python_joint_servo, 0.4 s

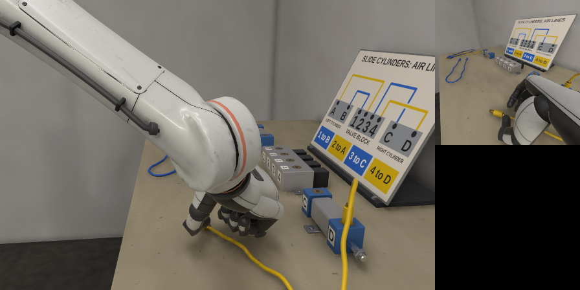R joints 22 38 87 35 75 -89, 672 -26 20, -24 49 -84, 89 45 1, 9, tips 24 45 154, 25 89 157, 9 62 105, -14 57 94, -31 55 85. Torso joints 447. Base. Camera 533 -594 332, 24 93 -28, 97 -25 0
arm.servo_j([0.385, 0.659, 1.527, 0.611, 1.309, -1.555])
arm.gripper.move(0.009)
arm.move_thumb(0.024, 0.045, 0.154)
arm.move_index(0.025, 0.089, 0.157)
arm.move_middle(0.009, 0.062, 0.105)
arm.move_ring(-0.014, 0.057, 0.094)
arm.move_little(-0.031, 0.055, 0.085)
torso.move(0.447)
base.move(0.000, 0.000, 0.000)

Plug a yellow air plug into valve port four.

arm.servo_j([0.372, 0.644, 1.582, 0.650, 1.264, -1.566])
arm.move_thumb(0.024, 0.044, 0.155)
arm.move_index(0.024, 0.089, 0.156)
arm.move_middle(0.008, 0.062, 0.105)
arm.move_little(-0.030, 0.056, 0.084)
